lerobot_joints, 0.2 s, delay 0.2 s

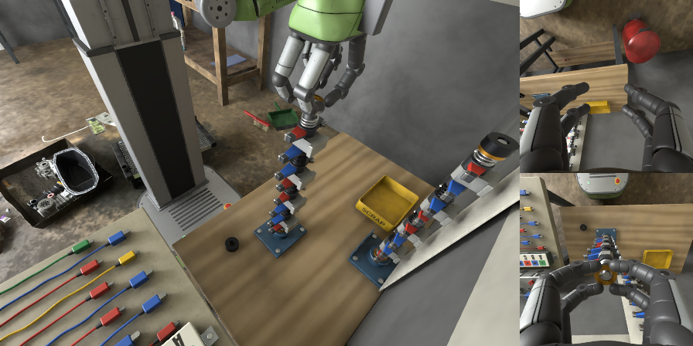R joints -24 16 76 20 58 -146 -7, 548 10 1103, 0 0 -100, 2 100 0, 9, tips 19 -13 131, 18 12 132, -18 11 130, -18 -12 132. L joints 69 -35 50 93 73 -129 -117, 293 438 940, 44 -10 -89, 21 98 0, 50, tips 19 33 147, 18 -33 147, -18 -33 147, -18 33 147. Torso joints 806. Base. Camera 708 -250 1285, -46 48 -75, 68 74 5
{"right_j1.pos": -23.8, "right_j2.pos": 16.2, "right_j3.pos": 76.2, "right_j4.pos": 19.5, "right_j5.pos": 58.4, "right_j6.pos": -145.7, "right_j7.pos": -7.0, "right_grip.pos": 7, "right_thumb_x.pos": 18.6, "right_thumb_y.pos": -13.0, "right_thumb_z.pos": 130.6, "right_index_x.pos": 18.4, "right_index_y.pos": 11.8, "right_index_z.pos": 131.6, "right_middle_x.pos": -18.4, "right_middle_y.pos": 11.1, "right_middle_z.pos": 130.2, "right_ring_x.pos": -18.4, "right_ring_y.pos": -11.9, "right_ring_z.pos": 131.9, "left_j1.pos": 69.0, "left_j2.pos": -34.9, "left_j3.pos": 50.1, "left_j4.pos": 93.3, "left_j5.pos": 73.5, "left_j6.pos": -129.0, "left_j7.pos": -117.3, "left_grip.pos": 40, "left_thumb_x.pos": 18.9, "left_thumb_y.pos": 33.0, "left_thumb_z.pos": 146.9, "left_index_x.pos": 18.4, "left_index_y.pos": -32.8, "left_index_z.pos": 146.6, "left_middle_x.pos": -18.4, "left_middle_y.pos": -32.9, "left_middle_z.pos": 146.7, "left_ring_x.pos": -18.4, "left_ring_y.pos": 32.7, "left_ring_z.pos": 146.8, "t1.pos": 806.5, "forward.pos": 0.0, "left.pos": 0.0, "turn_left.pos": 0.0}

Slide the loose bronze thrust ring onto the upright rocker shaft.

{"right_j1.pos": -23.8, "right_j2.pos": 15.4, "right_j3.pos": 74.5, "right_j4.pos": 21.0, "right_j5.pos": 57.2, "right_j6.pos": -143.9, "right_j7.pos": -8.3, "right_grip.pos": 0, "right_thumb_x.pos": 18.6, "right_thumb_y.pos": -9.0, "right_thumb_z.pos": 127.6, "right_index_x.pos": 18.4, "right_index_y.pos": 2.7, "right_index_z.pos": 126.7, "right_middle_x.pos": -18.4, "right_middle_y.pos": 4.7, "right_middle_z.pos": 127.4, "right_ring_x.pos": -18.4, "right_ring_y.pos": -2.9, "right_ring_z.pos": 127.9, "left_j1.pos": 69.0, "left_j2.pos": -35.1, "left_j3.pos": 50.6, "left_j4.pos": 93.6, "left_j5.pos": 74.1, "left_j6.pos": -129.8, "left_j7.pos": -116.6, "left_grip.pos": 39, "left_thumb_x.pos": 18.9, "left_thumb_y.pos": 33.1, "left_thumb_z.pos": 146.9, "left_index_x.pos": 18.4, "left_index_y.pos": -32.6, "left_index_z.pos": 146.7, "left_middle_x.pos": -18.4, "left_middle_y.pos": -33.1, "left_middle_z.pos": 147.0, "left_ring_x.pos": -18.4, "left_ring_y.pos": 32.9, "left_ring_z.pos": 146.9, "t1.pos": 802.8, "forward.pos": 0.0, "left.pos": 0.0, "turn_left.pos": 0.0}
